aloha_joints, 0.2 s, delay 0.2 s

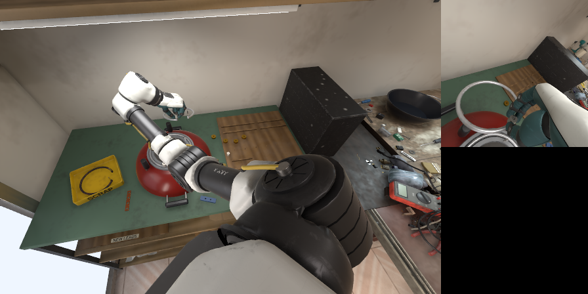R joints 45 6 62 -36 -107 90, 552 -396 223, 6 -4 -100, -24 -97 3, 5, tips 15 39 123, 23 59 125, 6 59 124, -10 43 56, -22 42 51. Torso joints 455. Base. Head -51 51. Camera 41 -63 732, 40 -49 -78, -78 -63 0
[0.788, 0.104, 1.081, -0.632, -1.862, 1.567, 0.05, 0.015, 0.039, 0.123, 0.023, 0.059, 0.125, 0.006, 0.059, 0.124, -0.010, 0.043, 0.056, -0.022, 0.042, 0.051, 0.455, 0.000, 0.000, 0.000, -0.890, 0.888]

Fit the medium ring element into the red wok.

[0.830, 0.036, 1.016, -0.666, -1.862, 1.594, 0.00, 0.015, 0.052, 0.118, 0.021, 0.049, 0.121, 0.006, 0.051, 0.121, -0.011, 0.043, 0.055, -0.021, 0.041, 0.052, 0.455, 0.000, 0.000, 0.000, -0.890, 0.888]
